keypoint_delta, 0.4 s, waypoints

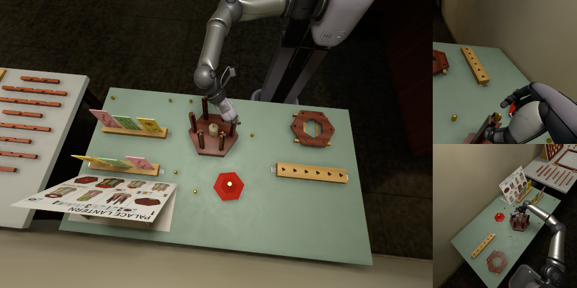R 79 656 359, 34 93 16, 41 1 -91, 26, tips 13 12 105, 13 64 106, 6 37 56, -8 35 50. Base. Camera 865, 1 93 36, 100 -1 0

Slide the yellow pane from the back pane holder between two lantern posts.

R537449453475509492470510480t500500500i500503499m500500505r500499504
